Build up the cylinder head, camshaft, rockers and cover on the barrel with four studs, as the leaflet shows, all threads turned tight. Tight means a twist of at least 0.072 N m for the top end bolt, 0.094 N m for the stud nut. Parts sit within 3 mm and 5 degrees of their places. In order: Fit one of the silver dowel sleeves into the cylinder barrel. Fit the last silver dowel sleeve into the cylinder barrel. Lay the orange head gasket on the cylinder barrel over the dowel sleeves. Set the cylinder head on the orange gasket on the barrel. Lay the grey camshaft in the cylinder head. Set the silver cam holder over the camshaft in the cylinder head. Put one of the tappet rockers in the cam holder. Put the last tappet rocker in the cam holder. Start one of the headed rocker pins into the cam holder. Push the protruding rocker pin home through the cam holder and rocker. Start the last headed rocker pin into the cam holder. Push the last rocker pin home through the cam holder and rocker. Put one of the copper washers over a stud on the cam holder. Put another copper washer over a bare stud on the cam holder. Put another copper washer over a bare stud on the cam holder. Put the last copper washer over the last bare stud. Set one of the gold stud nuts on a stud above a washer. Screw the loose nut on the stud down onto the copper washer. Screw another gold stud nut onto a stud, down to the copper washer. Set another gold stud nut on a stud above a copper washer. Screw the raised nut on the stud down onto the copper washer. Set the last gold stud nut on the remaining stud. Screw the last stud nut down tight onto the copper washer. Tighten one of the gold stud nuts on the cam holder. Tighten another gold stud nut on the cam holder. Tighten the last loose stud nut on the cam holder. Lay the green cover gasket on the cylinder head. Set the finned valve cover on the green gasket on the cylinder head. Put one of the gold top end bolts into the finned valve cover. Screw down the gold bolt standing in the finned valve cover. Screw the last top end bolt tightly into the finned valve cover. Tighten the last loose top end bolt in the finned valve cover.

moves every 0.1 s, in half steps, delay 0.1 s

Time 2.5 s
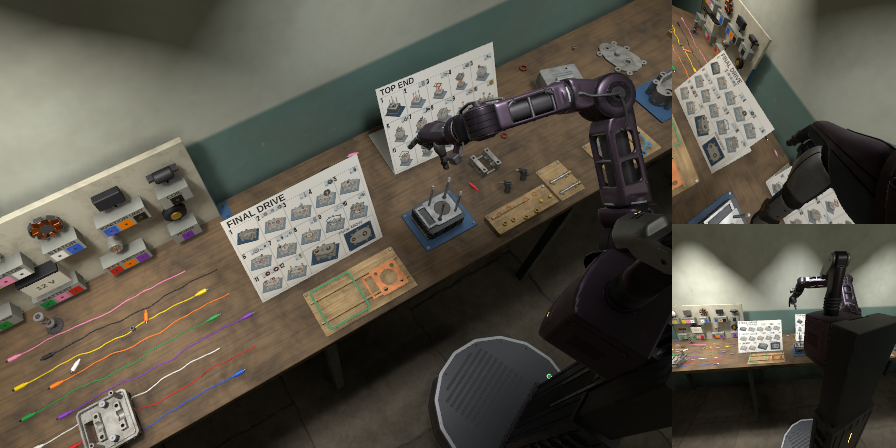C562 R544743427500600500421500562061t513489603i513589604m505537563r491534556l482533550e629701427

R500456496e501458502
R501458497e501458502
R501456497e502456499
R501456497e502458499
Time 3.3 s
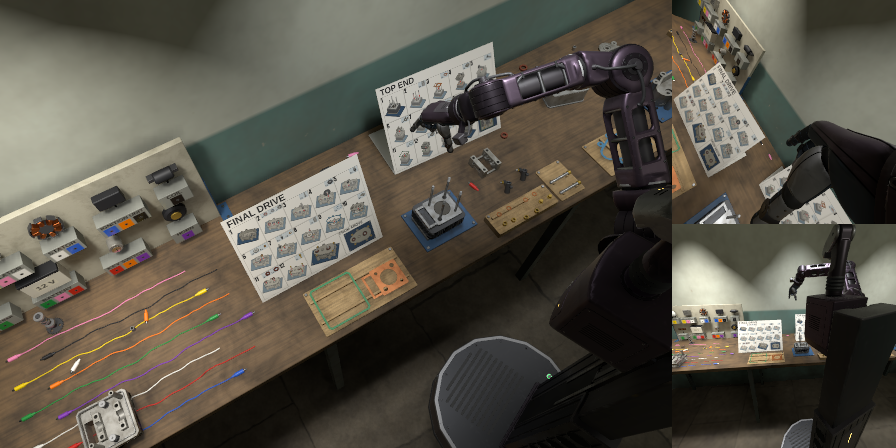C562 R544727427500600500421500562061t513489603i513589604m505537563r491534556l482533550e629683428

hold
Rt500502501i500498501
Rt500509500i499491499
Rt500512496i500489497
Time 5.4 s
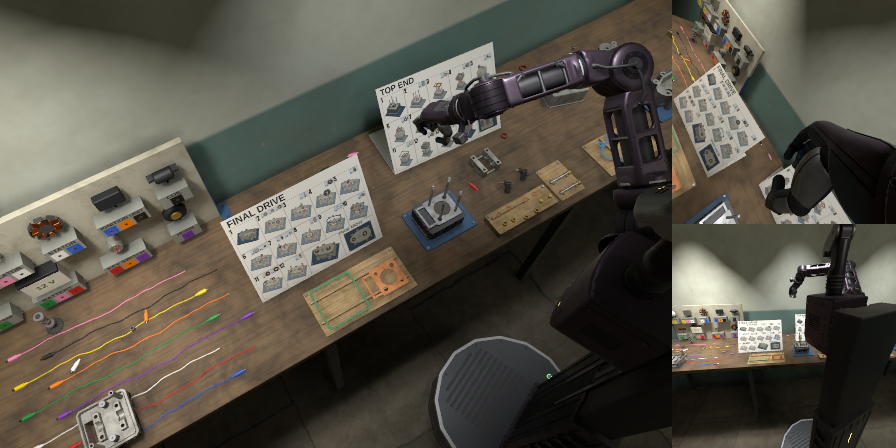C562 R544727427500600500421500562012t514522590i515555591m505537562r492534555l482533550e629682428

Rt500500501i500502501m500500501r500500501
Rr500500501
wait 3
R500498496
R501498493
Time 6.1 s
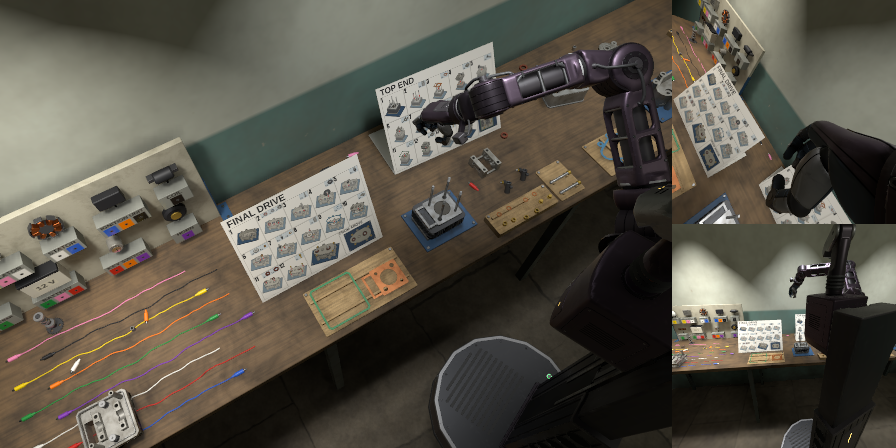C562 R544727427500600500421500562012t514522591i515557591m505536563r492534556l482533550e629682428

hold
R500498496
hold
hold
B500501500
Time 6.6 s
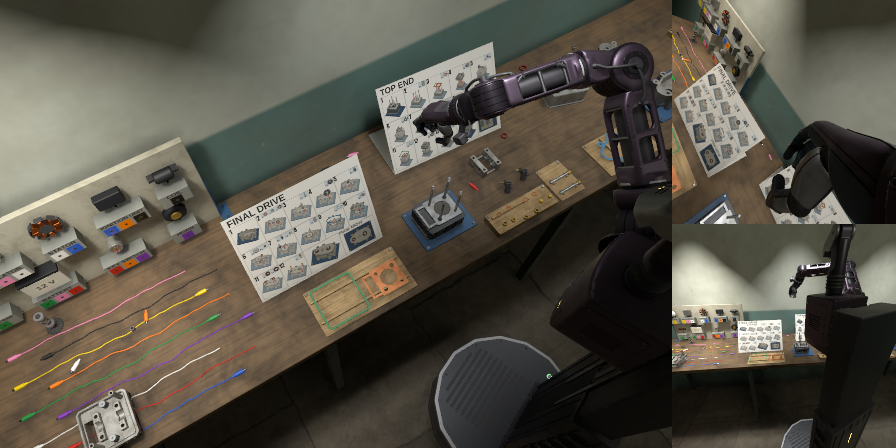C562 R544727426500600500421500562013t514522591i515557591m505537563r492534556l482533550e629682428

B502504499
B504510497
B507517495
B510524493
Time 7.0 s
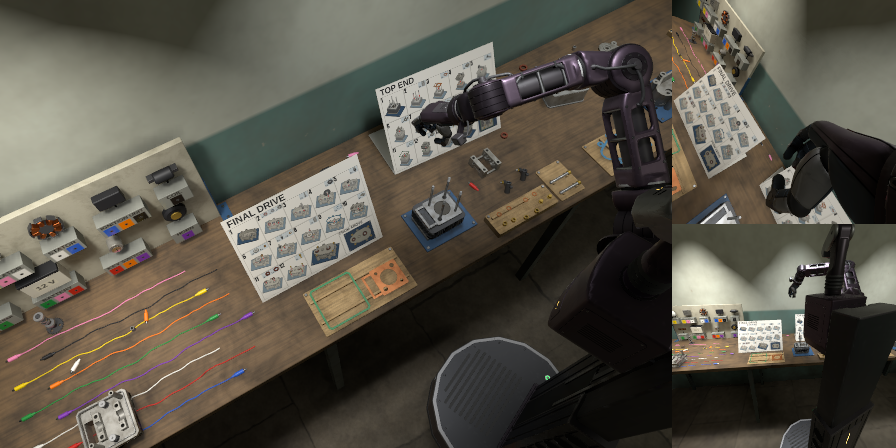C562 R543727426500600500422500562013t514522591i515557591m505537563r492534556l482533550e628682427

B512530492
B514537490
B516541489
B519546487
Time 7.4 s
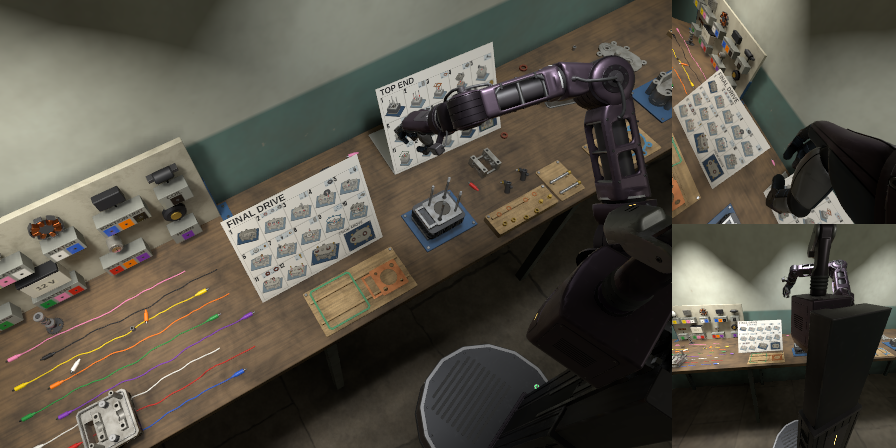C562 R532727420500600500423500564013t514522591i515557591m505536563r492534556l482533550e618682420

B521551486
B523555484
B524558483
B525561483
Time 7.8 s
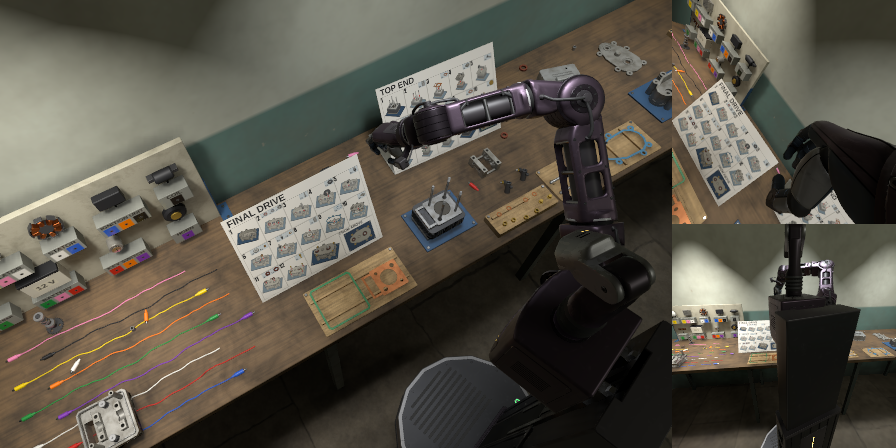C562 R515727412500600500426500568013t514522591i515557591m505537563r492534556l482533550e602682409

B526563483
B527565482
B527566481
B527566481
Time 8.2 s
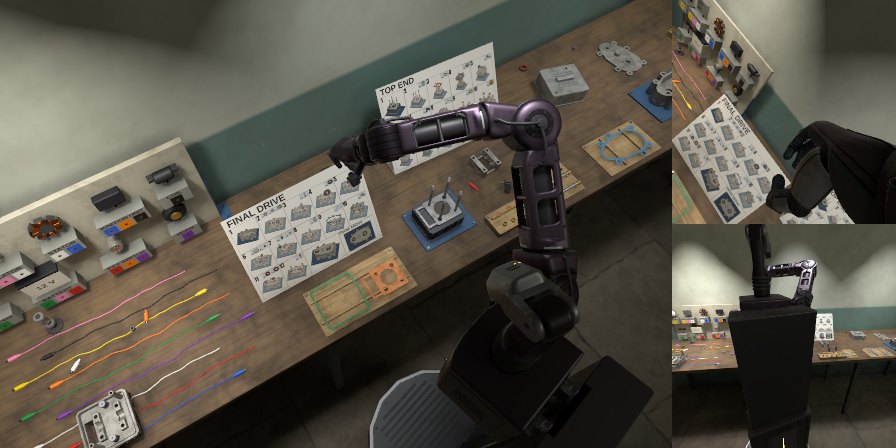C562 R493727404500600500430500572013t514522591i515557591m505536563r492534556l482533550e580682396

B526565482
B526564482
B526562482
B525560483
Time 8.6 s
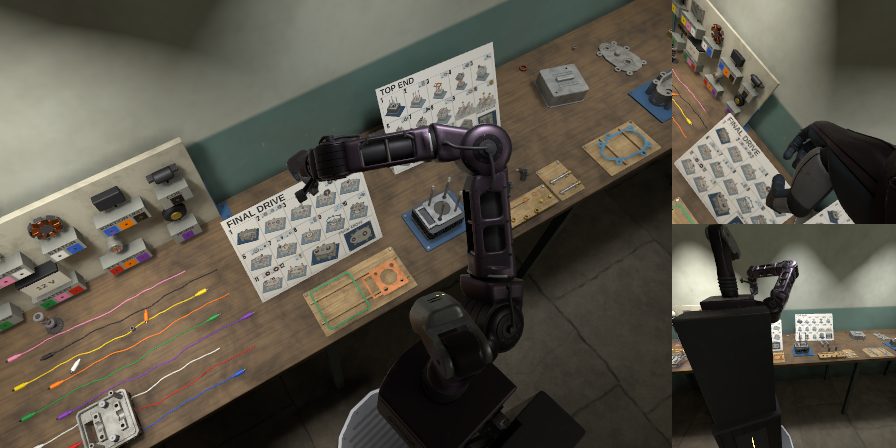C562 R471727397500600500434500576013t514522591i515557591m505536563r492534556l482533550e557682384

B523557484
B522555485
B520550486
B518544488
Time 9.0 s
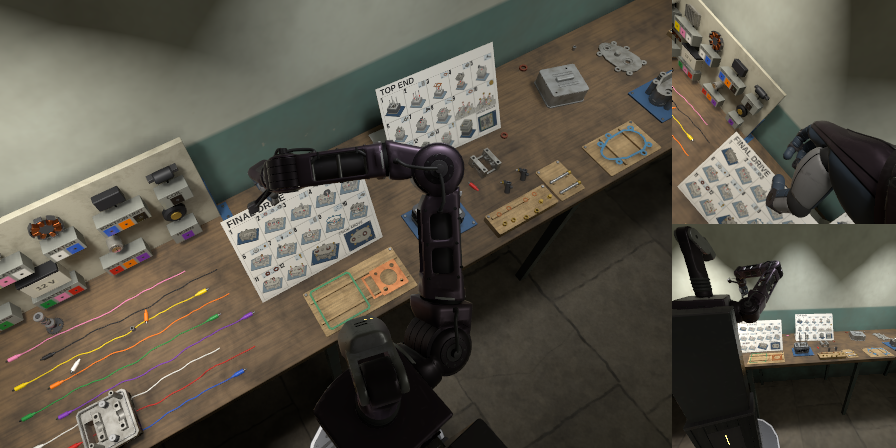C562 R451727391500600500438500579013t514522591i515557591m505537563r492534556l482533550e536682374

B516539489
B514534490
B512529492
B509522494
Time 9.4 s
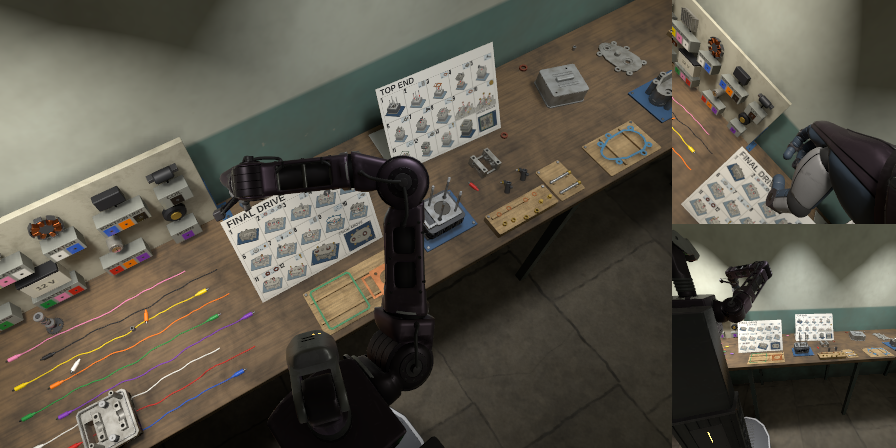C562 R437727389500600500441500581013t514522591i515557591m505537563r492534556l482533550e521682368

B506516496
B503509497
B502504499
B506505499
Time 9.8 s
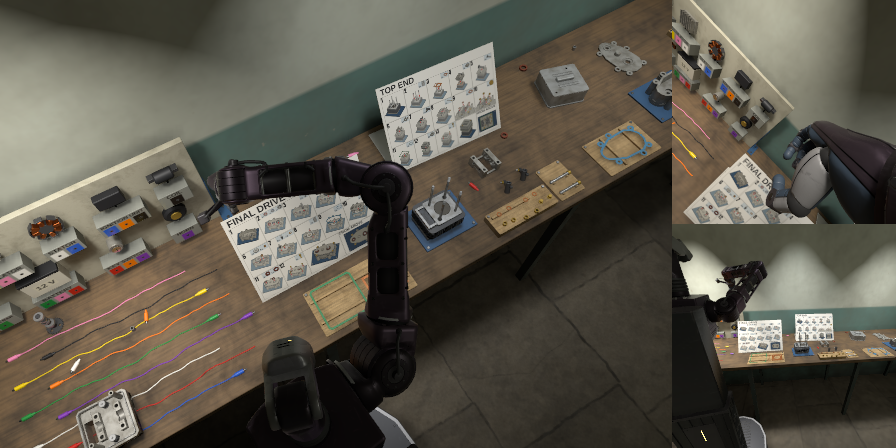C562 R432727387500600500442500581013t514522591i515557591m505536563r492534556l482533550e515682365

B514511497
B524519494
B532527493
B538533492
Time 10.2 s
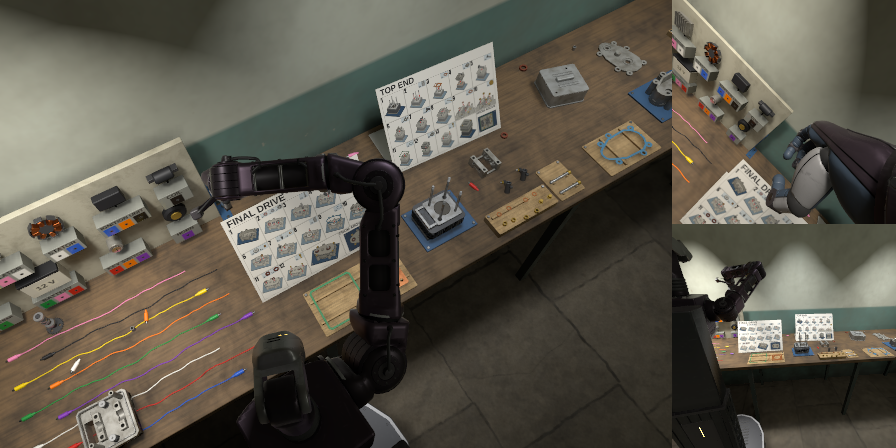C562 R426727390499600500443500582013t514522591i515557591m505537563r492534556l482533550e508682367

B543536490
B548539489
B550541488
B550541488
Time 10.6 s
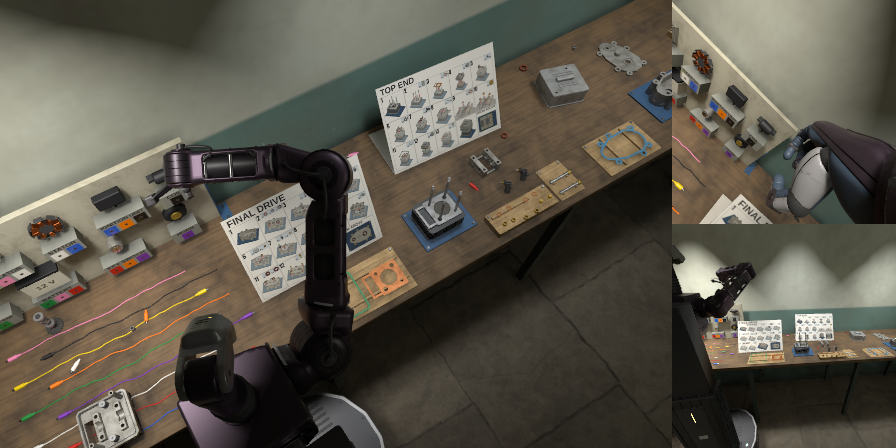C562 R405727399500600500445500584013t514522591i515557591m505537563r492534556l482533550e488682373

B547539489
B545537490
B540534491
B535529492
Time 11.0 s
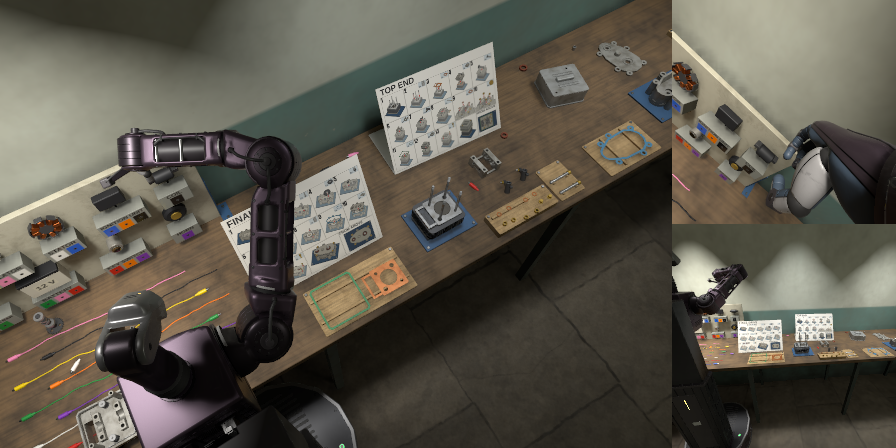C562 R383727409500600500448500585013t514522591i515557591m505537563r492534556l482533550e466682380

B526522494
B519515496
B510508498
hold
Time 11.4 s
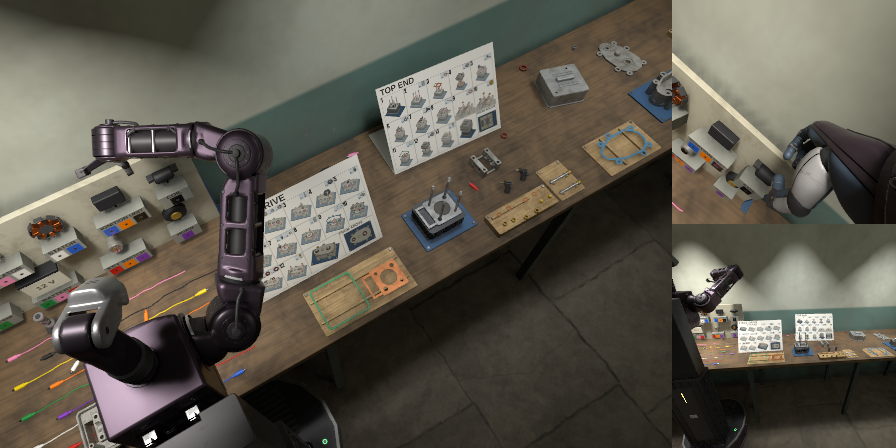C562 R371727415500600500450500586013t514522591i515557591m505537563r492534556l482533550e452682384

hold
hold
hold
hold
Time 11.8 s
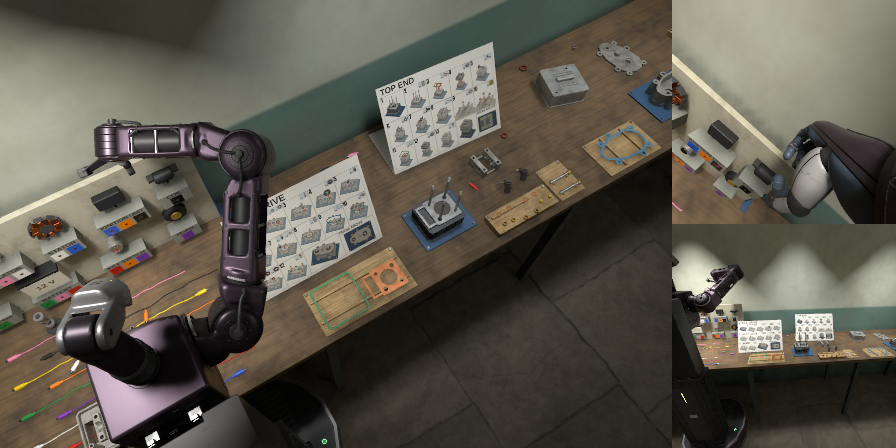C562 R373727414500600500450500586013t514522591i515557591m505537563r492534556l482533550e452682385

hold
hold
hold
R488540477497492504500
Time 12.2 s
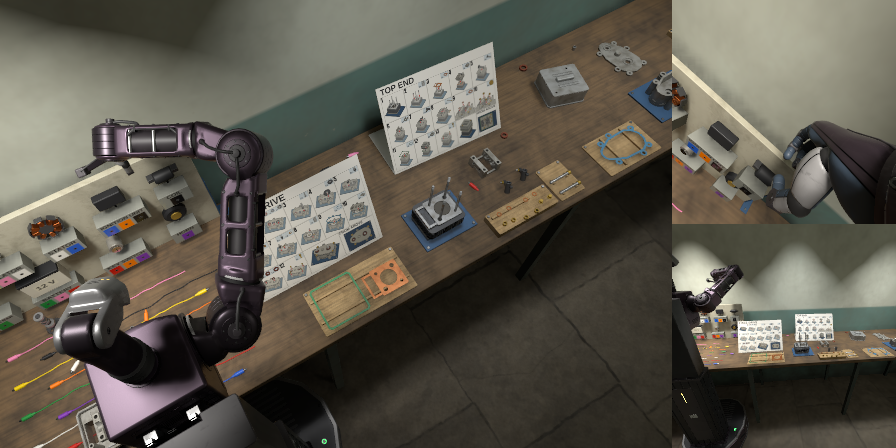C562 R372727415500600500450500586013t514522591i515557591m505537563r492534556l482533550e451682385

R476580458492484506500
R472596454490482507500
R473596456488482508500e491538522
R474596453488482508500
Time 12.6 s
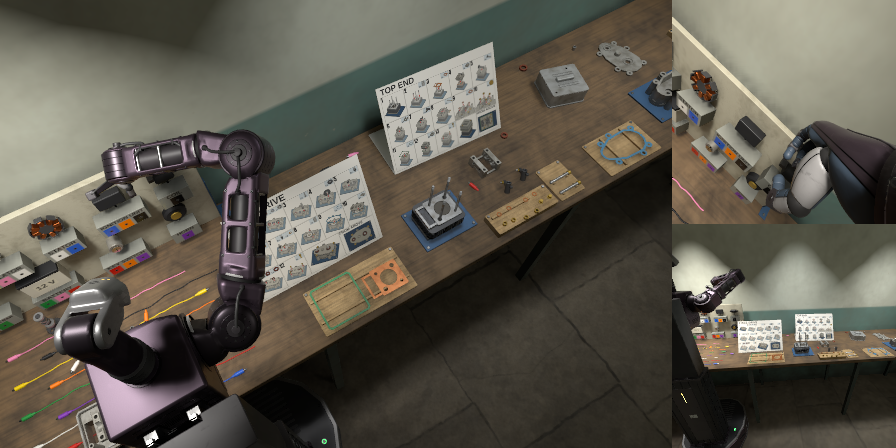C562 R367744407496600494440502580013t514522591i515557591m505537563r492534556l482533550e451688389

R474594450490482507500
R474596453490482507500
R474596453489482510500
R474594453489482510500e476562519
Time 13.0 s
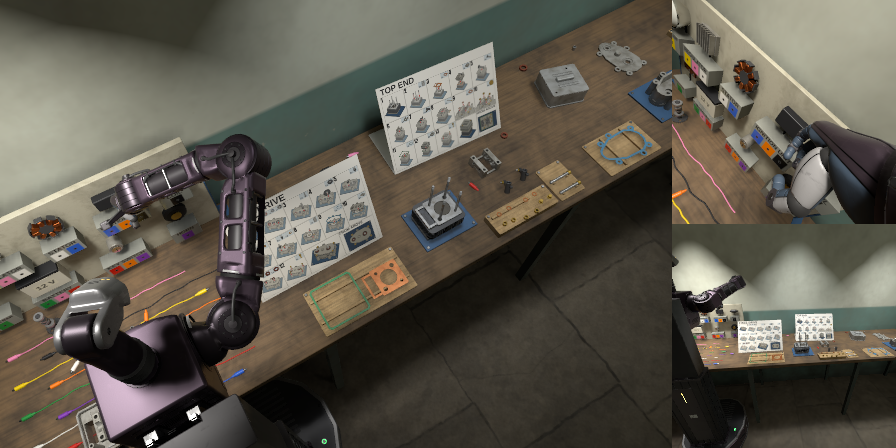C562 R361765397492599485430505571013t514522591i515557591m505537563r492534556l482533550e446699394

R474596453490482507500e472564516
R472594454490482507500e469572514
R474596453491482509500e471578510
R475598455491484509500e471580506
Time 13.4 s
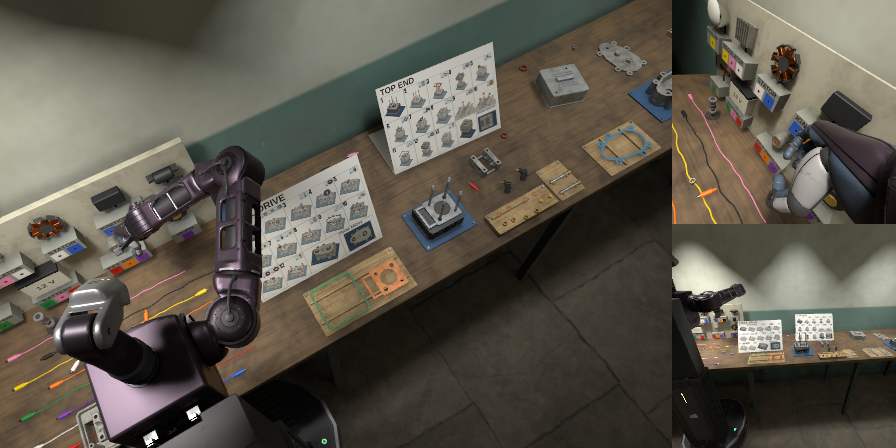C562 R355786387488596476420505560013t514522591i515557591m505537563r492534556l482533550e440713397

R474596453490484507500
R472594454488482508500
R472594454489482510500
R474596453491482509500
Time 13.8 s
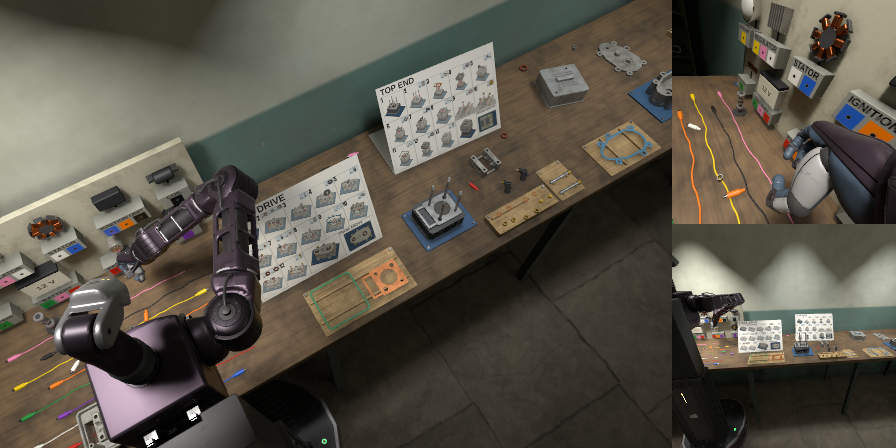C562 R349807377487593467413505549013t514522591i515557591m505537563r492534556l482533550e433731398

R475598455491482509500
R475598455491482509500
R474596453490484507500
R472596454490484507500
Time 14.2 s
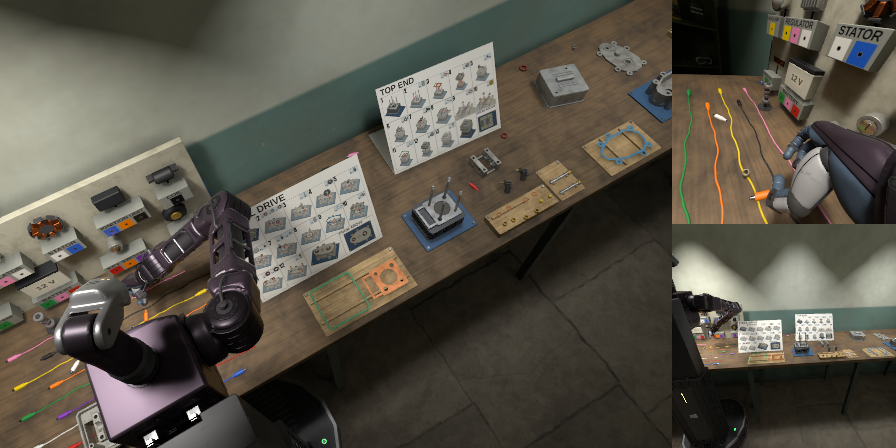C562 R344828367486590458407502536013t514522591i515557591m505537563r492534556l482533550e426749393

R474590457493484508500
R484554472496490505500
hold
R500500500
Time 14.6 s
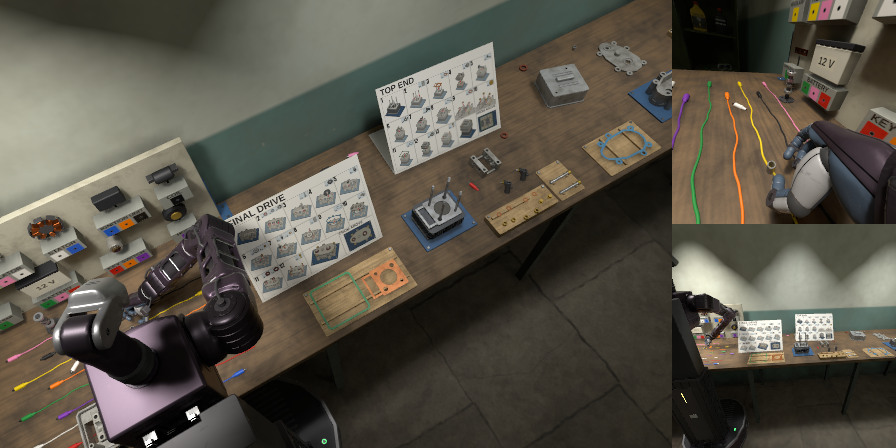C562 R339843359487587452404500527013t514522591i515557591m505537563r492534556l482533550e415760384

hold
R496502497
R484518490
R476534483501500502500
